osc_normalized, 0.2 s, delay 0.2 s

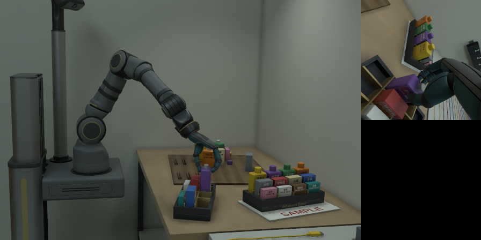R 407 -347 110, -6 -24 -97, 95 -32 2, 26, tips 13 20 104, 18 59 105, 3 59 105. Base. Camera 70 -1605 470, 19 97 -16, 98 -19 2

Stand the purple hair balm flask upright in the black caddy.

[-0.003, -0.001, -0.026, 0.000, 0.000, 0.000, 0.71, 0.000, 0.000, 0.000, 0.000, 0.000, 0.000, 0.000, 0.000, 0.000, 0.000, 0.000, 0.000]
